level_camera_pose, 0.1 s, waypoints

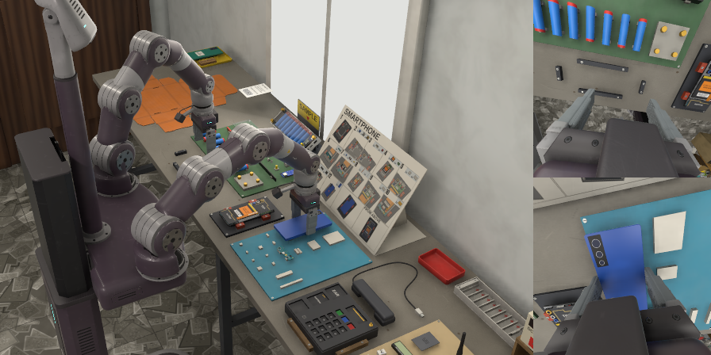R 117 1326 1646, 0 100 0, 48 0 -88, 76. L -199 1220 1922, 0 100 0, 46 0 -89, 94. Base. Camera 1354, 0 58 82, 100 0 0
R529831661500600500548500412076 L450805731500600500546500411094 B500500500

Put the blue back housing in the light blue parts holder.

R529835661500600500546500411066
